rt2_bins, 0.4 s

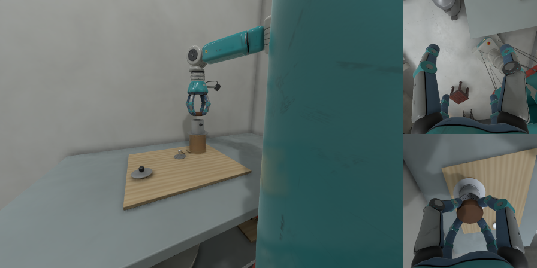R 430 -582 184, 0 1 -100, 0 100 1, 43, tips 0 -28 123, 28 0 122, 0 28 123, -28 0 123. L 410 87 306, 0 0 -100, 0 -100 0, 126, tips 0 73 123, 73 0 123, 0 -73 123, -73 0 123. Head -60 13. Camera 124 -81 231, 49 -84 -23, -87 -50 0

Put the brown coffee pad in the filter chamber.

0 128 129 118 128 128 128 198 128 128 128 128 128 128 128 128 128 128 128 128 128 128 128 128 128 128 0 128 128 128 128 128 128 128 128 128 128 128 128 128 128
